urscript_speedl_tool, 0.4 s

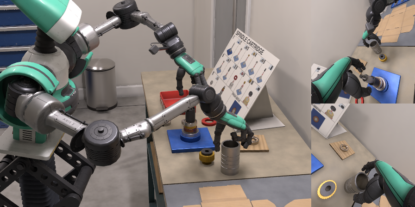R 216 782 1415, 0 100 0, 96 0 28, 74, tips 15 2 124, 23 92 126, 6 92 126, -10 40 66, -21 40 59. L 101 691 1614, 0 100 0, -83 0 56, 54, tips 15 -12 124, 23 -81 125, 6 -81 125, -10 -41 66, -21 -39 59. Camera 875, -1 41 91, 100 2 0

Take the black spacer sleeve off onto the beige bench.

speedl(in_tool([0.000, 0.000, 0.000, 0.00, 0.00, 0.00]), a=5) # right
rq_move(58) # right
set_thumb([0.000, 0.000, 0.000]) # right
set_index([0.000, 0.000, 0.000]) # right
set_middle([0.000, 0.000, 0.000]) # right
set_ring([0.000, 0.000, 0.000]) # right
set_little([0.000, 0.000, 0.000]) # right
speedl(in_tool([0.000, -0.002, 0.118, 0.00, 0.00, 0.00]), a=5) # left
rq_move(133) # left
set_thumb([0.000, -0.004, 0.000]) # left
set_index([0.000, 0.004, 0.000]) # left
set_middle([0.000, 0.006, 0.003]) # left
set_ring([0.000, 0.001, 0.003]) # left
set_little([0.000, 0.000, 0.000]) # left
